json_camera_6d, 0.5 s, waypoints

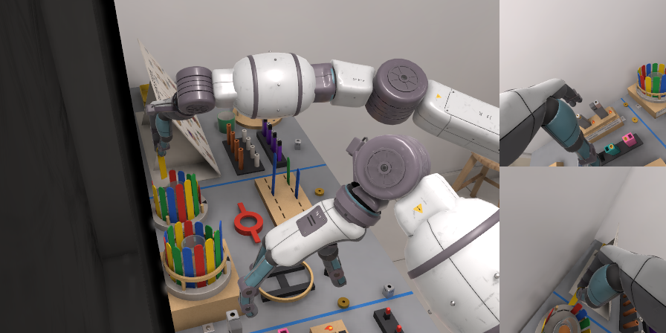R -223 -49 1368, -17 80 57, -44 -58 68, 0, tips 21 47 153, 26 64 155, 9 55 78. L 67 183 823, 1 79 61, 96 -17 21, 119, tips 22 14 152, 30 -130 154, 6 -130 154. Base. Camera 975, -1 -79 -61
{"right": {"position": [-0.223, -0.049, 1.368], "rotation": [-0.881, 0.140, -0.452, -0.443, -0.582, 0.682], "gripper": 0.000, "thumb": [0.021, 0.047, 0.153], "index": [0.026, 0.064, 0.155], "middle": [0.009, 0.055, 0.078]}, "left": {"position": [0.067, 0.183, 0.823], "rotation": [-0.274, -0.583, 0.765, 0.962, -0.171, 0.214], "gripper": 0.119, "thumb": [0.022, 0.014, 0.152], "index": [0.030, -0.130, 0.154], "middle": [0.006, -0.130, 0.154]}, "base": [0.000, 0.000, 0.000]}

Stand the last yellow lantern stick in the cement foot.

{"right": {"position": [-0.223, -0.019, 1.393], "rotation": [-0.880, 0.137, -0.455, -0.442, -0.586, 0.679], "gripper": 0.000, "thumb": [0.022, 0.057, 0.149], "index": [0.027, 0.054, 0.151], "middle": [0.009, 0.055, 0.078]}, "left": {"position": [0.068, 0.182, 0.823], "rotation": [-0.274, -0.583, 0.765, 0.962, -0.171, 0.214], "gripper": 0.119, "thumb": [0.022, 0.014, 0.152], "index": [0.030, -0.130, 0.154], "middle": [0.006, -0.130, 0.154]}, "base": [0.000, 0.000, 0.000]}
